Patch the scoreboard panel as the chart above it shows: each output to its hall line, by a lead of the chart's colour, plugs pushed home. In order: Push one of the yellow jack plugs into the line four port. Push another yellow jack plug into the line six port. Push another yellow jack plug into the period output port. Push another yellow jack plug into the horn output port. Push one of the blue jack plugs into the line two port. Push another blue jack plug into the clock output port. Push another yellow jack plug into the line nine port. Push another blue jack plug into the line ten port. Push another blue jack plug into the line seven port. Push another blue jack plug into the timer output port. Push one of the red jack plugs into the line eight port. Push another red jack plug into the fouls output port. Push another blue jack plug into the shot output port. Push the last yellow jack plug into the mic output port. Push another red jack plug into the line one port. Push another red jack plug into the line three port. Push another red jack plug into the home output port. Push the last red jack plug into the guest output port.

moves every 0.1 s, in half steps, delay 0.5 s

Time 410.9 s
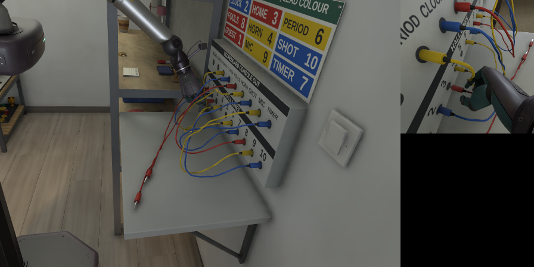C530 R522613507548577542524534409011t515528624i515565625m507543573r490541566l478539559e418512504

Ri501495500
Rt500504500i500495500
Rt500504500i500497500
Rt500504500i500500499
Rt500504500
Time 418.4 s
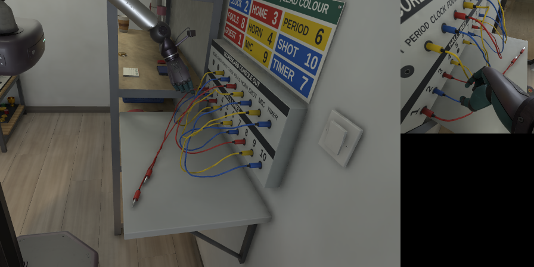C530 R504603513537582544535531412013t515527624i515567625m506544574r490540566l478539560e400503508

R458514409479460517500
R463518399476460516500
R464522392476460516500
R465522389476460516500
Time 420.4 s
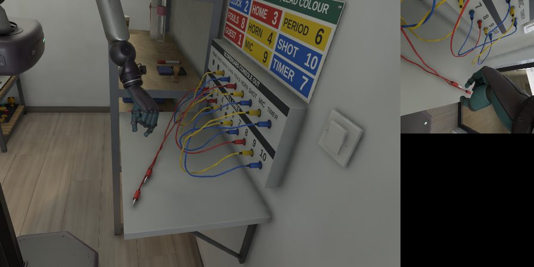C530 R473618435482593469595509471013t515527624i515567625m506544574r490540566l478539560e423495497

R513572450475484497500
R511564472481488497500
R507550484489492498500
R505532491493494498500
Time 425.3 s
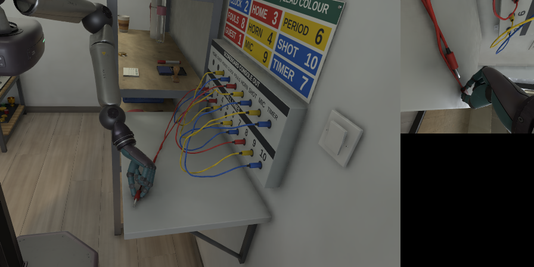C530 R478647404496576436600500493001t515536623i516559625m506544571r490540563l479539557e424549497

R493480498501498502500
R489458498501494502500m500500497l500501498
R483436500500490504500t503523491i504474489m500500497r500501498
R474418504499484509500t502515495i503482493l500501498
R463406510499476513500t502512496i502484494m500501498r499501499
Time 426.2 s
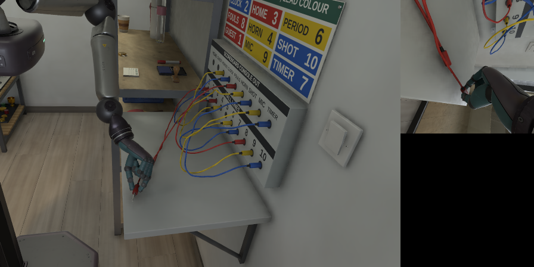C530 R475636405497576435600503500002t515535624i517559626m506544563r490542556l478541551e428539498

R459430581493458520500t503526489i505474488
R458438591493458520500t504529487i506472486
R461444599492458518500t504527488i504473486
R464446604492458518500t502519493i503481492m500500499l500501500
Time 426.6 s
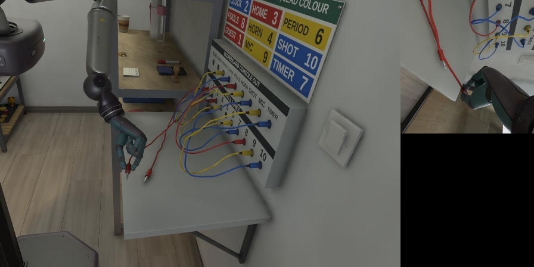C530 R469622409503575434598512518002t515534624i516558626m507545562r490543555l478542550e427520500

R468448609491456516500t502514496i503486495
R471448612491456516500t502514495
R475450617489456515500
R478450620489458515500m500500501
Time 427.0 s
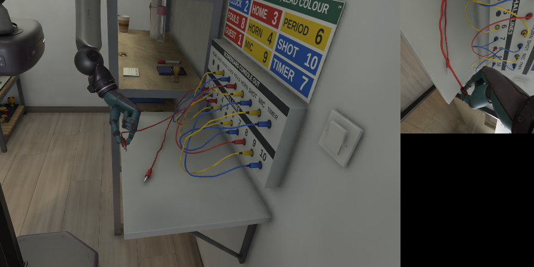C530 R462611424511572432588524540002t516535624i516558625m507545563r490543556l478542550e412503504

R486452624488458513500
R490454624488456513500
R498456626489456511500
R500458627488458509500
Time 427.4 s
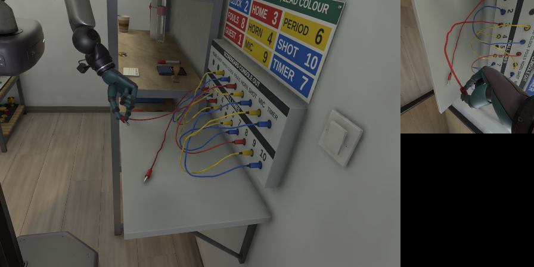C530 R458602444522570432572535559002t516535624i517558626m507545562r490543556l478542550e393487503

R505460627488458507500
R509462627486458508500
R516466629486458508500
R524468626487460505500
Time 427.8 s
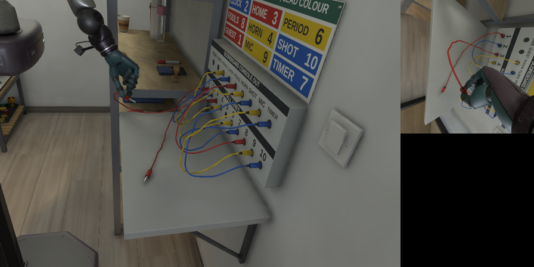C530 R457594468535567435550546574002t516535624i517558626m507545563r490543556l478542550e381473496

R529470624489460504500t502518494i502482493
R532472621488462503500t502521492i502479491l501499501
R541476611488464503500t503524490i503476489
R553482597488466503500t503527488i505473487
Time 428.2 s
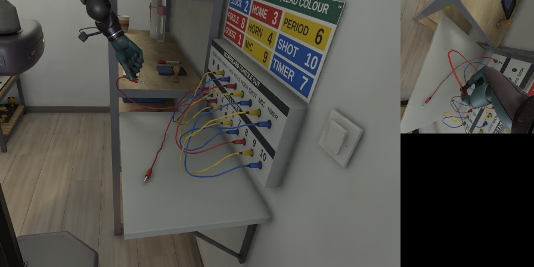C530 R458588487546564439532553579002t516535624i517559626m507545563r490543556l478542550e379466491

R567488577490470502500t504530486i506470485
R581492559492474501500t504531485i506469483
R590496544494478500500
R596498536496480500500
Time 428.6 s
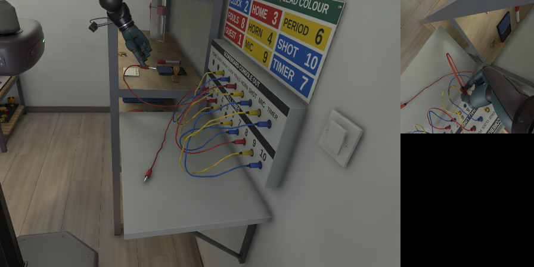C530 R464583508558561446512559579002t516535624i516558625m507545563r490543556l478542551e386464489

R598500530496480500500
R598500530496480500500
R598500530494480500500
R598498530493482498500
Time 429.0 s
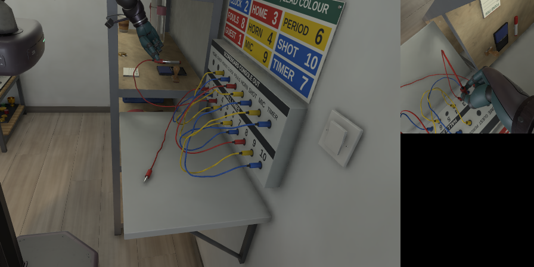C530 R477582521566558452499564577001t516535624i516558625m507545563r490543556l478541551e400466489

R593498528495482498500
R585498525496484500500
R568498521497486499500
R551498515497490499500
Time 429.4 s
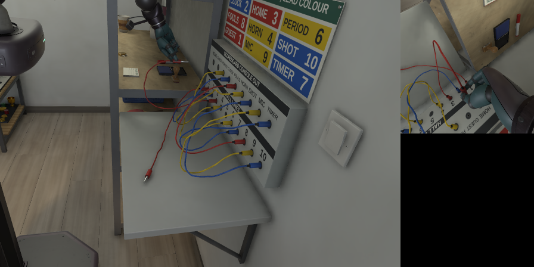C530 R497582527571556458490567573001t516536624i516558625m507545563r490543556l478541551e415471487

R531498507
R514498503500496500500t502524490i504475489l500501500
Rt501516494i503483493m500500499r500501499l500501499
Rt501513496i502485495r500500499
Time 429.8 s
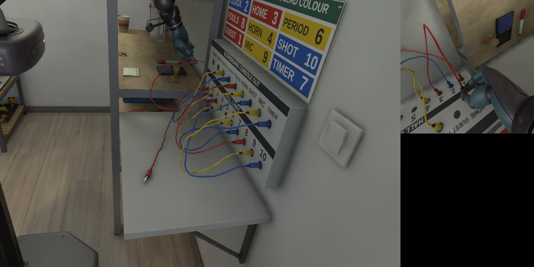C530 R511582532575555463484570570001t516536624i516558625m507545563r490543556l478541551e427478485

Ri501485494
Rt501514495
hold
hold
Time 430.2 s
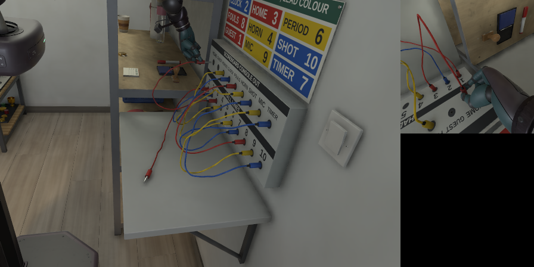C530 R514582533576555464482570569002t516535624i517559626m507545563r490543556l478542551e431481484

hold
hold
hold
R502496499499498503500
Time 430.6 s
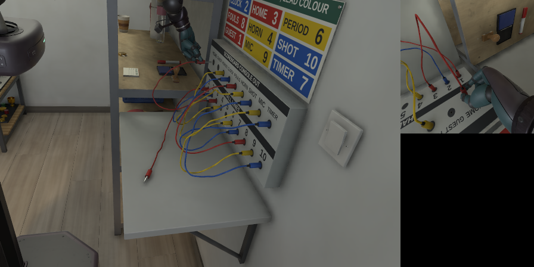C530 R514582533576555465482570569002t516534624i516558625m507545562r490543555l478542550e431481484

R509494501498496507500
R516494502
R522496500498498505500
R522498500
R520498503
R519496503
R517496500
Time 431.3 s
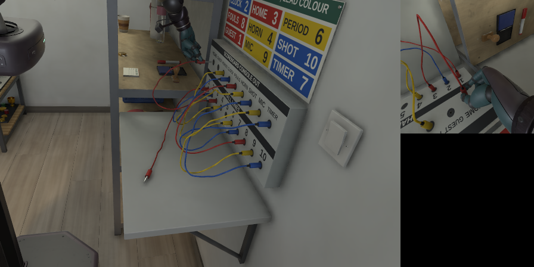C530 R515582534575556465480570569002t516534624i516558625m507545562r490543555l478542550e433482483

R516496498t501516494i503484494m500500501r500500501l500499501
R516496498t500520493i503481493
Rt500523491i504478490
R507498497t501525489i505474488
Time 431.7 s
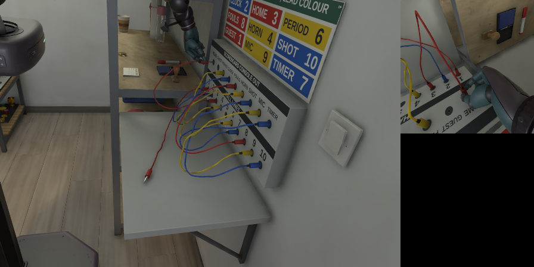C530 R518582535574557465478570568002t516534624i516558625m507545562r490543555l478542550e436484482

R505496496t502528488i506471486
Rt502530485i505468483
hold
Ri506469484
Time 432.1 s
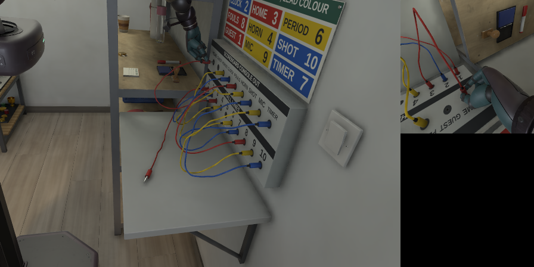C530 R520582535574557465478570568002t517535624i516559626m507545562r490543556l478542551e437486482

R503496497t500516494i502483493
R499498496t500499500i499500500
R494498496t500498500i500502500
R490498495t500496500i500504500
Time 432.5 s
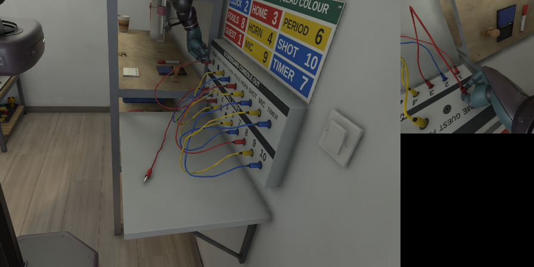C530 R520582535574557465478570568001t517536623i516558625m507545563r490543556l478541551e438486482

R479498491t500496500
R465498488
R463498487i500502500m500500502r500499502l500500501
R472498489t499499501m500498507r500500504l501498505
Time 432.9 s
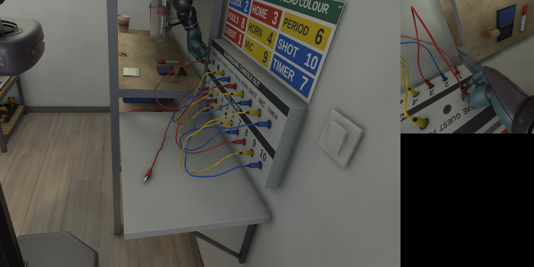C530 R520582535574557465478570568003t517534624i516560626m507545563r490543556l478541551e437486482

Rt499499501m500499504r500499505l501499504
Rm500499506r500499503l501498504
Ri499500500m500501504r500497504l501498503
Rl501499503
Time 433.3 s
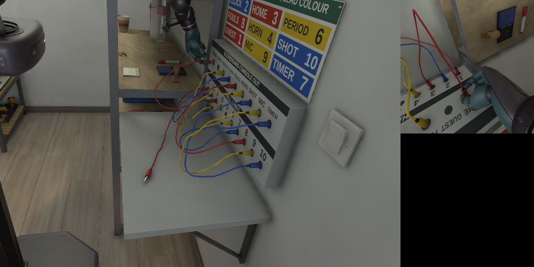C530 R516582534574557465478570568009t517530624i516563626m507545563r490543556l478541551e435482482

Rt499505500i500494500m499500504r500499504l500500503
Rl500501502
Rt500505500i501494500
Rt500505500i501494500
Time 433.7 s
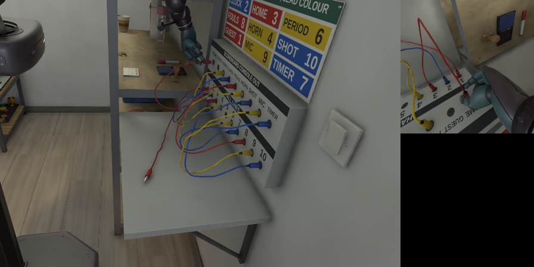C530 R515582533574557465478570568010t516529624i516565626m507544569r490542561l478539556e434481482

Rt500505500i501494500
Rt500505500i501494500
R499498498t500505500i500499500
R506498498t500505499i501493498
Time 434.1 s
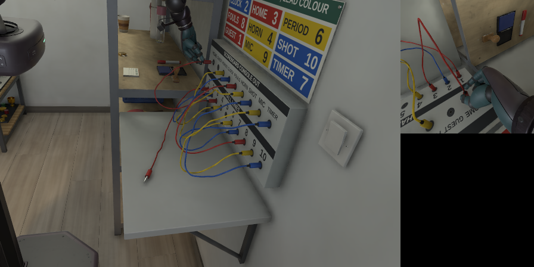C530 R515582533574557465478570568003t515533625i516560626m506544574r490540565l479539559e434481482

R514496499t501513496i502484495m500500498r500501498l500500498
R525496499t501520493i503479492m501500497r500500497l501500497
R532494498t501521492i504479492r500500497
R540494497m500500497r500500497l501501497
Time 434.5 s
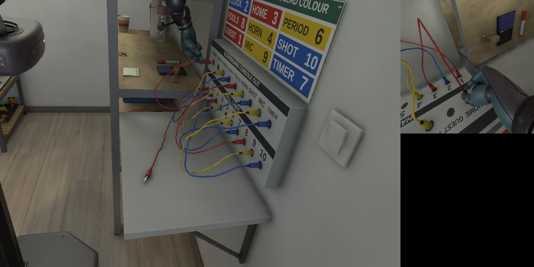C530 R515582533574557465478570568000t515537625i516556627m506544574r490540566l479539559e434481482

R545496495t498517494i502484494m500500497r500500497
R546498493t497512497i502492497m500500497r500500497l500500498
Rt496510497i501493497m500500497r500501498l500501498
R538502487
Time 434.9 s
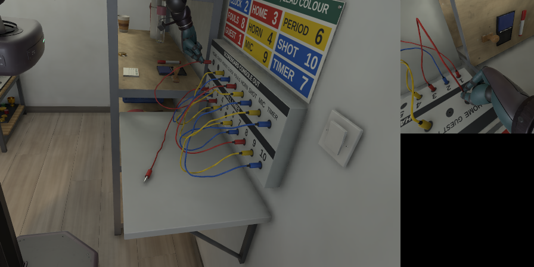C530 R515582534574557465478570568000t518538625i518553626m506544572r490540563l479539557e435483482

Rt494511497i500492497m499500500r500501501l500500501
hold
hold
R515500490t494509497i500494498m501500501
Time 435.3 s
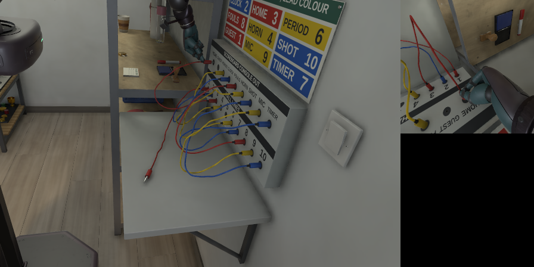C530 R517581536574558465477570568000t522540625i519549625m506544568r490540560l479540554e437485482

R494500491t492501498i499502500m501500503r499500502l500500502
R487506488t490489500i498512501m500500505r500498503l500499504
R488510485t491486500i497516501m500500505r500498504l500499504
R491512482t494486500i498515499r500499503
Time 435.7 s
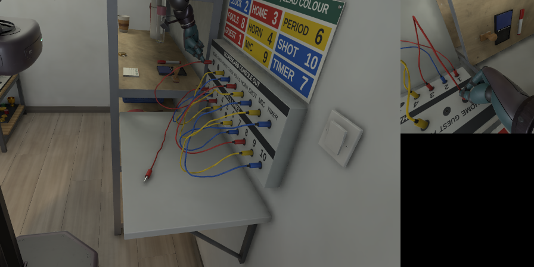C530 R517581536573558465477570568000t522540625i518549625m506544568r490541561l479540555e437485482

R493510481t499494500i499511498m500500502
R491502488i500504499r500501501
Ri500500501
Rt500501500i500498501
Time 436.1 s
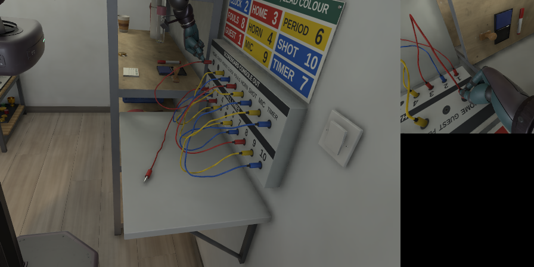C530 R517580536574557465478570568000t517537624i516554626m506544572r490540563l478539558e435483482

hold
Ri500498500
hold
Rt500505500i500495500
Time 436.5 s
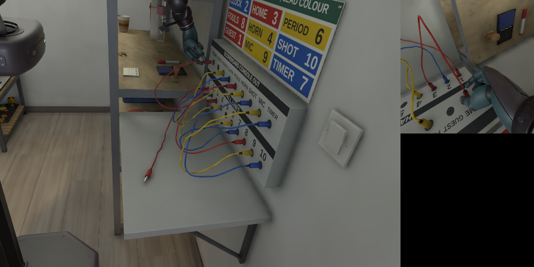C530 R516582533574557465478570568013t515528624i515567625m506544574r490540566l478539559e434482482

Ri500494500
Rt500505500i500494500
Rt500505500i501494500
Rt500505500i501494500
Rt500505500i501494500
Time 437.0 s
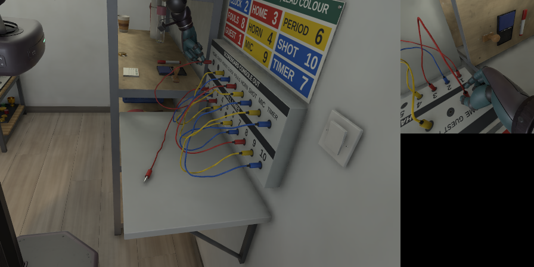C530 R515582533574557465478570568009t515530625i515564626m506544574r490540566l478539559e434482482

Rt500505500i501495500
Rt500504499i501494498
Rt501513496i502486495m500500498r500500498l501500498
Rt501520493i503479492m500500497r500500497
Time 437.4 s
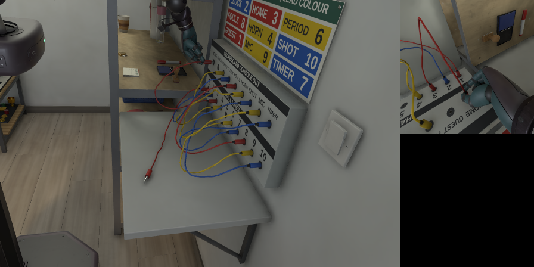C530 R515582533574557465478570568000t515536625i516557626m506544574r490540566l478539559e434482482

R505498496t502522492i504480492m500500497l501501497
R511496496i503480492m500500497r500500497
R520496496m500500497r500500497l501500498
R529496497m500500497r500500497l500500498
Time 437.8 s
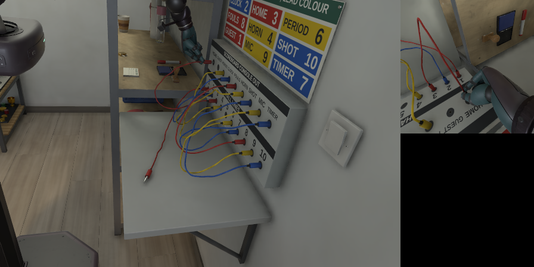C530 R515582534574557465478570568000t515537625i517553626m506544574r490540565l479539559e434482482

R535494497
R543494494m500500497r500500497l500500498
R545494493t497519493i502484493m500500497l500501498
Rt496513496i501490496m500500497r500501498
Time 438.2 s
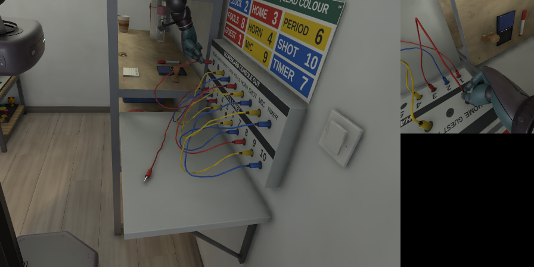C530 R515582534574557465478570568000t516537625i517552626m506544570r490540562l479540556e435483482

Rt495511497i498491497m500500499r499502500l500501500
Rt492511497i494488496m500500501r499501501l500500501
Rt495512496i499485495
Rt497512495i501483494
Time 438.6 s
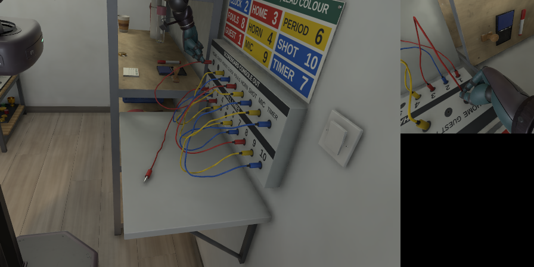C530 R517582535574558465477570568000t521538625i520552626m506544566r491540558l479540553e436485482

Rt497514495i501483494
Rt498515494i502482493m500500499r500501499
Rt498517494i502481493l501500499
hold
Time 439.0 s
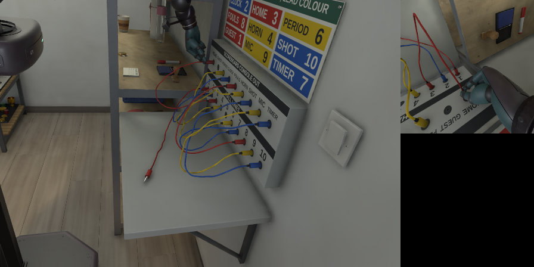C530 R519581535574558465477570568000t519539625i517555627m506544566r490541559l478541554e437485482

hold
hold
R512502482t495516495i498481493m500501499
R501502480t495509496i497487495m500500501r500500501l500500501
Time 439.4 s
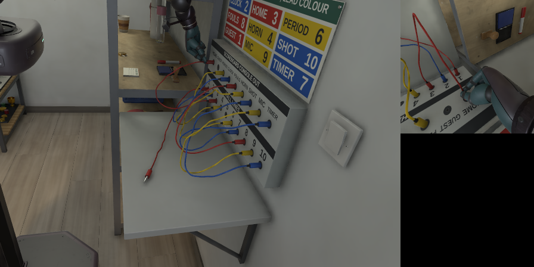C530 R519581535574558465477570568000t519539625i519554627m506544566r490542558l478541553e438485482

R484498481t494497498i496500498m500500506r500499505
R469492480499502498500t496488499i498510499r500499504l501499506
R450482477500506500500t498486500i499510498m500500506l501499505
R437472471502510499500t499490501i498509498m500500502r500500502l500499504
R436472458506518498500i498506499m500500502r500500502
